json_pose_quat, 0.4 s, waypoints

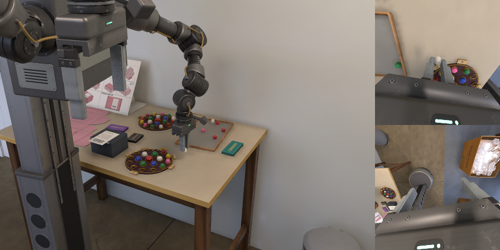R 414 -479 591, 0 0 -100, 0 -100 0, 110. L 283 341 61, 1 0 -100, -27 -96 0, 16. Base. Camera 687 -928 779, -27 87 -42, 96 30 0
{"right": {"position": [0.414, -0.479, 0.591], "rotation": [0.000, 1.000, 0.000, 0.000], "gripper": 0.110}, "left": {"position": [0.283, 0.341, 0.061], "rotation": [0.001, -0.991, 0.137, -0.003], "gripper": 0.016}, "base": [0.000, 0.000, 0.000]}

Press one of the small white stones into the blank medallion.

{"left": {"position": [0.227, 0.262, 0.058], "rotation": [0.001, -0.991, 0.136, -0.001], "gripper": 0.000}}
